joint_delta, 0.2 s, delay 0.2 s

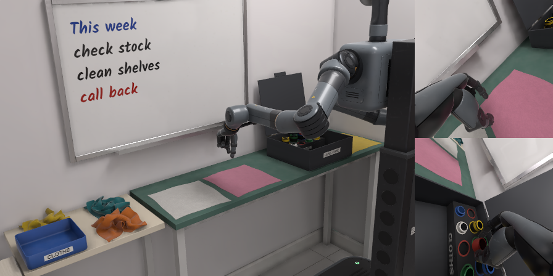R joints -4 14 -38 121 -2 -69 -8, 466 -55 125, 22 -16 -96, 72 70 5, 14, tips 17 24 124, 25 64 125, 6 45 63, -14 42 57. L joints -33 57 13 122 59 -48 -2, 417 447 142, 2 -1 -100, -98 20 -2, 20, tips 17 -21 124, 26 -71 125, 6 -44 75, -13 -40 67. Torso joints 718. Base. Camera -890 1463 740, 78 -54 -30, -58 -81 -5

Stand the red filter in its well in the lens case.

R488503496455494557504486t503513497i499488497m500500500r500500500 L500500500499501501499500t500500500i500501500m500500500r500500499 B500500500
